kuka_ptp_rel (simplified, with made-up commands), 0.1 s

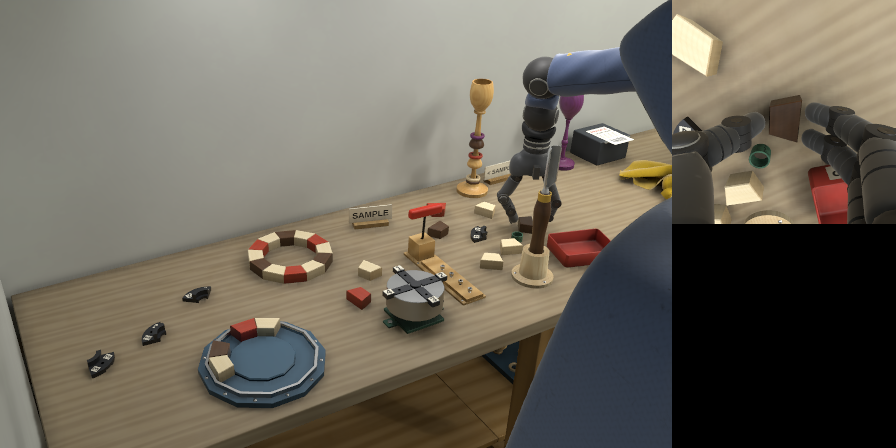R joints 113 55 -128 87 -72 13 -113, 799 -556 858, 0 0 -100, -60 -80 0, 39, tips 0 -31 176, 15 30 178, -15 30 178. Torso joints 621. Base. Camera -275 655 1717, 74 -46 -49, -53 -85 0

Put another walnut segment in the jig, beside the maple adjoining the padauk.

PTP_REL {A1 -0.24, A2 -0.07, A3 0.01, A4 -0.13, A5 0.19, A6 -0.06, A7 -0.01}
GRIP(29.2)
SET_thumb({thumb_x 0.0, thumb_y -6.2, thumb_z -0.3})
SET_index({index_x 0.0, index_y 7.6, index_z -0.3})
SET_middle({middle_x 0.0, middle_y 7.6, middle_z -0.3})
